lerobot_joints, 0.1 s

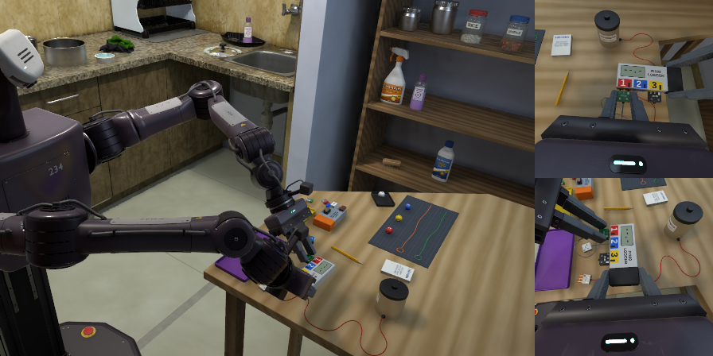R joints 100 -14 -111 27 -43 45 -105, 672 184 83, 11 65 -75, 99 -15 2, 52. L joints 118 60 -116 99 -51 -6 -61, 643 287 87, 64 -12 -76, -18 -98 1, 23. Torso joints 530. Camera 913 -496 754, -39 78 -50, 88 47 6
{"right_j1.pos": 99.7, "right_j2.pos": -13.7, "right_j3.pos": -110.7, "right_j4.pos": 27.3, "right_j5.pos": -42.5, "right_j6.pos": 44.6, "right_j7.pos": -105.1, "right_grip.pos": 47, "left_j1.pos": 117.9, "left_j2.pos": 60.1, "left_j3.pos": -115.6, "left_j4.pos": 99.5, "left_j5.pos": -50.9, "left_j6.pos": -6.2, "left_j7.pos": -61.2, "left_grip.pos": 21, "t1.pos": 530.0}

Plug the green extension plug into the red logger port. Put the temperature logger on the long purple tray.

{"right_j1.pos": 99.6, "right_j2.pos": -14.4, "right_j3.pos": -112.0, "right_j4.pos": 26.6, "right_j5.pos": -41.9, "right_j6.pos": 48.4, "right_j7.pos": -106.2, "right_grip.pos": 38, "left_j1.pos": 117.5, "left_j2.pos": 59.9, "left_j3.pos": -115.5, "left_j4.pos": 99.0, "left_j5.pos": -49.6, "left_j6.pos": -6.7, "left_j7.pos": -61.4, "left_grip.pos": 0, "t1.pos": 530.1}
